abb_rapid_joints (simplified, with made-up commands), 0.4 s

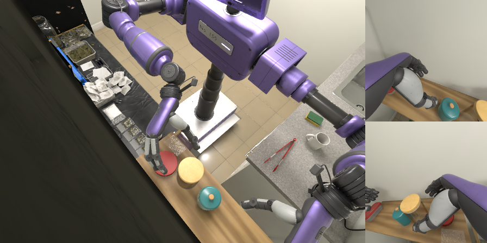R joints 109 2 -91 94 -132 54 -43, 730 376 506, 7 82 -57, 100 -8 1, 140, tips 26 -1 218, 37 165 220, 7 165 219, -22 166 213, -48 167 187. L joints 5 92 29 101 89 -67 65, 733 714 568, 39 -51 -76, -79 -61 0, 112, tips 26 -13 218, 37 -151 220, 7 -151 219, -22 -152 213, -49 -156 191. Torso joints 435. Camera 911 526 1290, -34 -30 -89, -75 66 6
T_ROB_R: MoveAbsJ [109.0,1.9,-90.5,93.9,-132.3,53.5,-43.0], v10, fine, tool0;
T_ROB_R: g_MoveTo 140.2;
T_ROB_R: Set_thumb [26.4,-1.3,217.7];
T_ROB_R: Set_index [36.6,165.0,219.5];
T_ROB_R: Set_middle [6.6,165.1,219.4];
T_ROB_R: Set_ring [-22.1,165.7,213.1];
T_ROB_R: Set_little [-48.2,167.3,186.8];
T_ROB_L: MoveAbsJ [4.8,91.8,28.6,101.4,89.0,-66.6,64.9], v10, fine, tool0;
T_ROB_L: g_MoveTo 111.9;
T_ROB_L: Set_thumb [26.3,-12.7,217.7];
T_ROB_L: Set_index [37.0,-150.6,219.6];
T_ROB_L: Set_middle [6.7,-151.0,219.3];
T_ROB_L: Set_ring [-21.6,-151.7,212.9];
T_ROB_L: Set_little [-48.6,-155.8,191.3];
Set_torso [435.2];

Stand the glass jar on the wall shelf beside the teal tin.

T_ROB_R: MoveAbsJ [111.8,9.4,-89.6,100.0,-127.2,53.0,-46.0], v200, fine, tool0;
T_ROB_R: g_MoveTo 140.0;
T_ROB_R: Set_thumb [26.0,-2.1,217.7];
T_ROB_R: Set_index [36.5,164.6,219.5];
T_ROB_R: Set_middle [6.7,165.3,219.4];
T_ROB_R: Set_ring [-22.1,166.0,213.0];
T_ROB_R: Set_little [-48.0,167.3,187.4];
T_ROB_L: MoveAbsJ [4.9,91.9,28.6,101.4,88.9,-66.7,65.0], v10, fine, tool0;
T_ROB_L: g_MoveTo 112.1;
T_ROB_L: Set_thumb [26.4,-12.2,217.8];
T_ROB_L: Set_index [37.0,-151.5,219.5];
T_ROB_L: Set_middle [6.7,-151.2,219.4];
T_ROB_L: Set_ring [-21.6,-152.4,212.8];
T_ROB_L: Set_little [-48.3,-154.9,191.3];
